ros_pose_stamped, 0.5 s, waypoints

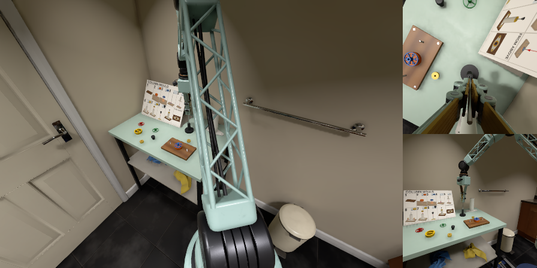R 599 -615 173, 1 0 -100, 39 -92 0, 5. Camera 25 137 740, 41 -66 -63, -85 -53 0
pose: {position: {x: 0.5993, y: -0.6146, z: 0.1733}, orientation: {x: 0.980, y: 0.199, z: 0.003, w: 0.001}}
gripper: {position: 0.0046}

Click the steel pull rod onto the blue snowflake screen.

pose: {position: {x: 0.5888, y: -0.5745, z: 0.2310}, orientation: {x: 0.980, y: 0.199, z: 0.001, w: -0.001}}
gripper: {position: 0.0000}
